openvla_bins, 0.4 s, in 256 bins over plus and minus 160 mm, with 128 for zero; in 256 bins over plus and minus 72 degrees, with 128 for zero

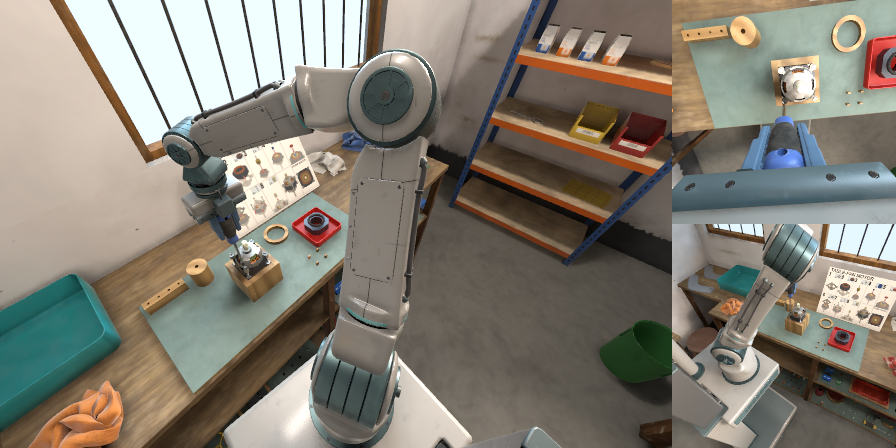R -249 13 638, 0 69 73, 69 -53 50, 31. Base. Camera 781, 0 -68 -73

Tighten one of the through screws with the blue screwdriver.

129 132 133 128 128 128 49 128 128 128
